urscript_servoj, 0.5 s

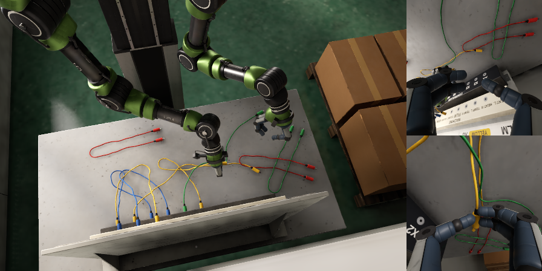R joints -60 11 80 -35 -67 -99, 385 209 936, 3 22 -97, -99 16 1, 4, tips 0 -7 127, 12 14 129, -12 14 133. L joints 38 -17 137 7 -78 -166, 363 379 1101, 19 -19 -96, 71 71 0, 24, tips 0 21 130, 12 -20 130, -12 -20 131. Torso joints 807. Base. Camera 737 67 2153, -37 7 -93, 19 98 0
servoj([-1.0422, 0.1921, 1.3899, -0.6126, -1.1747, -1.7358]) # right
rq_move(248) # right
set_thumb([0.000, -0.007, 0.127]) # right
set_index([0.012, 0.014, 0.129]) # right
set_middle([-0.012, 0.014, 0.133]) # right
servoj([0.6659, -0.3002, 2.3918, 0.1299, -1.3590, -2.9025]) # left
rq_move(207) # left
set_thumb([0.000, 0.021, 0.130]) # left
set_index([0.012, -0.020, 0.130]) # left
set_middle([-0.012, -0.020, 0.131]) # left
set_torso([0.807])
set_base([0.000, 0.000, 0.0000])

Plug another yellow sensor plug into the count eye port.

servoj([-0.9706, 0.1334, 1.6014, -0.6666, -1.5126, -1.5535]) # right
rq_move(255) # right
set_thumb([0.000, 0.008, 0.115]) # right
set_index([0.012, 0.004, 0.123]) # right
set_middle([-0.012, -0.006, 0.120]) # right
rq_move(206) # left
set_index([0.012, -0.020, 0.131]) # left
set_middle([-0.012, -0.021, 0.131]) # left
